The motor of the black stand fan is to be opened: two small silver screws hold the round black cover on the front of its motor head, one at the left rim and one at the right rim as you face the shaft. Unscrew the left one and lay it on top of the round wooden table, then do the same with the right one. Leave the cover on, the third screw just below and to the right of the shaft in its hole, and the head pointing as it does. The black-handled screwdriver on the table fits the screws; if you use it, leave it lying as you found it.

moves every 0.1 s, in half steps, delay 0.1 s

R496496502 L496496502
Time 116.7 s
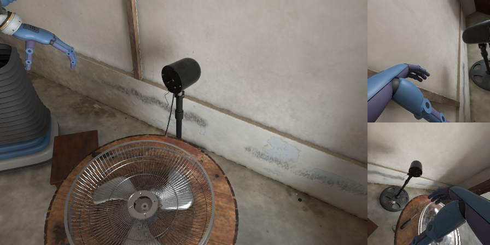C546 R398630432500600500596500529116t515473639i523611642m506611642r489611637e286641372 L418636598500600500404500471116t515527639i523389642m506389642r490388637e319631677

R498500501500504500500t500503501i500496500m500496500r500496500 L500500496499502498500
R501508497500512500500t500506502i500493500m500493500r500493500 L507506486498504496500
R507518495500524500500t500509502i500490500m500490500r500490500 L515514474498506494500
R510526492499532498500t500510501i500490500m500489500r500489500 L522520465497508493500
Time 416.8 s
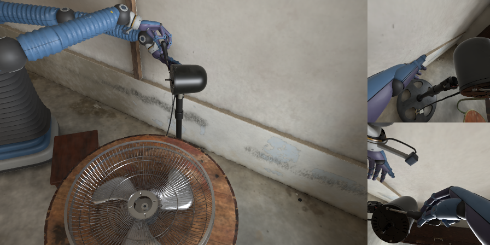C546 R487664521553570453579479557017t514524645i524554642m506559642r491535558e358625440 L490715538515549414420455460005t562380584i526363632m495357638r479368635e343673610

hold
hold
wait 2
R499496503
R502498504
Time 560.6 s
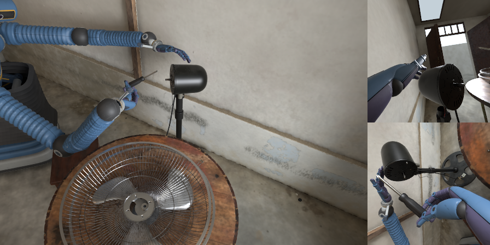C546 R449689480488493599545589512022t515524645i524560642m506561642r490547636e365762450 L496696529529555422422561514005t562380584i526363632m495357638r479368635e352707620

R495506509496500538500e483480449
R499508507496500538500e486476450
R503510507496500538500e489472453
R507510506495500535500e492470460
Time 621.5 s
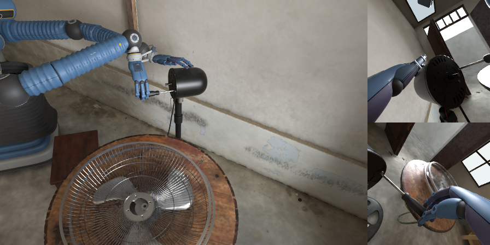C546 R465693472494600498535500406021t514526644i524562643m507562643r490547636e356654428 L500701513551565444428568514015t562380584i529354625m489347629r481358626e351690610

R500502489557504518500e502534480
R504504483581506527500e503548477
R504506479597506531500e508566473
R504514479604506533500e513584473
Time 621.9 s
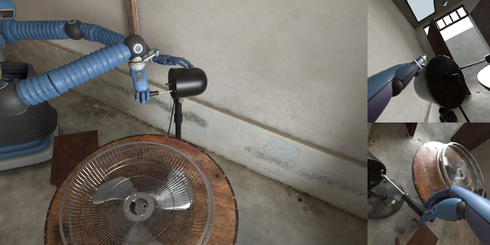C546 R465693471481589542529546416021t514526644i524562643m507562643r490547636e355660423 L500701513551565444428568514015t562380584i529354625m489347629r481358626e351690609

R504516483607508534500e518590480
R502518488605508535500e517596484
R501518491592506529500e514590486
R501514493575504523500
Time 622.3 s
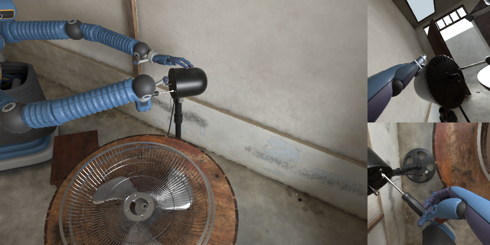C546 R465694471470530590508595471021t514526644i524562643m507562643r490547636e357677417 L500701513551565444428568514015t562380584i529353625m489347629r481358626e351690610

R499506498552504515500 L483524496
R498506501530502509500
R498500501512500504500 L482524494
hold
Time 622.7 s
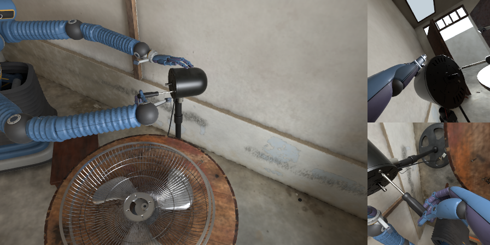C546 R465695470470497595499600503021t514526644i524562643m507562643r490547636e357689414 L500701513551565444428568514015t562380584i529353625m488347629r481358626e351690610

R498496501
R498498501
L484526492
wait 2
R503498501
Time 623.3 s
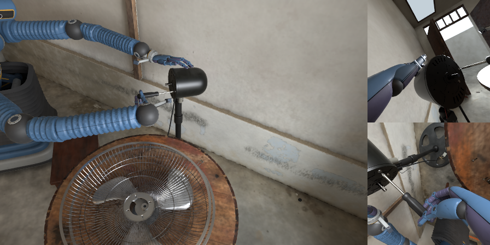C546 R465694470470496595498600504021t514526644i524562643m507562643r490547636e357689414 L500701513551565444428568514015t562380584i529353625m488347629r481358626e351690610

R504496500
R505496502 L482524494
R506496504
R505496507493500499500
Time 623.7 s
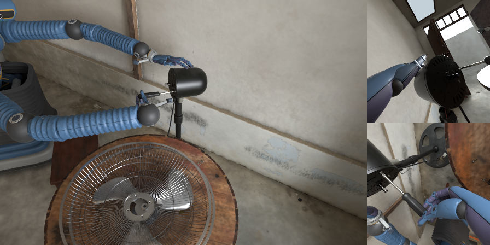C546 R466694470470496595498600504021t514526644i524562643m507562643r490547636e358689415 L500701513551565444428568514015t562380584i529353625m488347629r481358626e351690610

R502496506484500493500
R500490506472500490500
R502486504458498487500e508460520 L484526492
R500482506445496482500e508444525 Lm492514507
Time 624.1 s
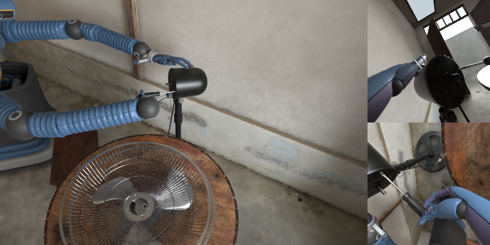C546 R466694470470511595503599489021t513526644i524562643m506562643r489547636e359686416 L499701513550566444427568514015t562380584i529353625m488347629r481358626e351690610

R499482509434496477500r501500499e505434524
R500482511427496476500 L484526493
R499480513422496474500
R499480513420494474500r500500499
